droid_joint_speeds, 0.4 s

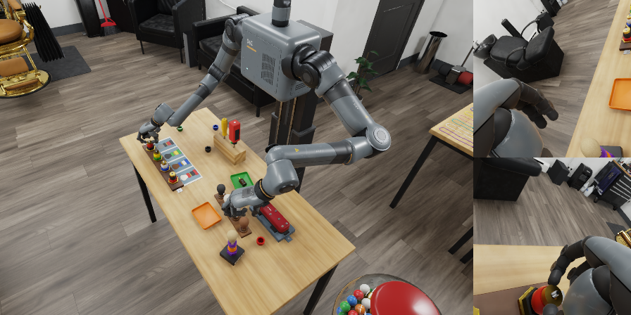R joints -1 31 -23 83 -9 -58 78, 510 -388 54, 0 1 -100, 71 -70 0, 12, tips 17 26 108, 26 64 109, 6 44 68, -13 41 60. L joints -13 60 7 119 77 -64 -24, 469 370 288, 0 0 -100, -76 65 0, 58, tips 17 -10 124, 27 -84 125, 6 -85 125, -13 -40 66. Torso joints 837. Base. Camera 813 811 1064, -42 -59 -69, -82 57 1

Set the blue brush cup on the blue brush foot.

[-0.04, 0.06, 0.08, 0.27, 0.09, -0.20, -0.11, 0.77, 0.000, -0.016, 0.000, 0.003, 0.021, 0.001, 0.000, 0.000, 0.014, 0.000, -0.003, 0.011, 0.00, 0.00, 0.00, 0.00, 0.00, 0.00, 0.00, 0.39, 0.000, 0.000, 0.000, 0.000, 0.000, 0.000, 0.000, 0.000, 0.000, 0.000, 0.000, 0.000, 0.000, 0.000, 0.000, 0.000]
